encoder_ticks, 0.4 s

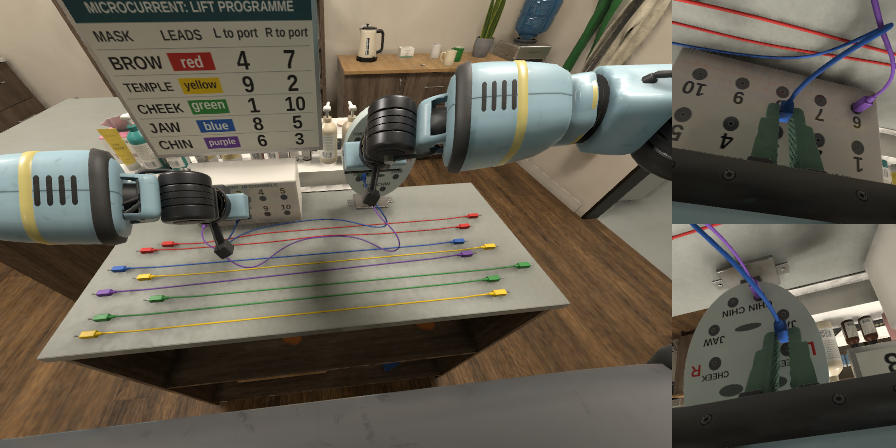R joints 130 28 -110 102 -116 66 -97, 611 -116 178, 65 0 -76, 0 100 0, 11. L joints 125 40 -117 112 51 -61 87, 583 191 98, 64 1 -77, -1 100 0, 11. Torso joints 455. Base. Camera 164 -8 486, 68 -7 -73, -10 -100 0
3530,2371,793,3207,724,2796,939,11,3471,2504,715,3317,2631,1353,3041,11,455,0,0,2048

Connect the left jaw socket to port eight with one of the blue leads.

3512,2366,779,3201,700,2782,956,0,3446,2498,712,3306,2605,1361,3054,0,455,0,0,2048
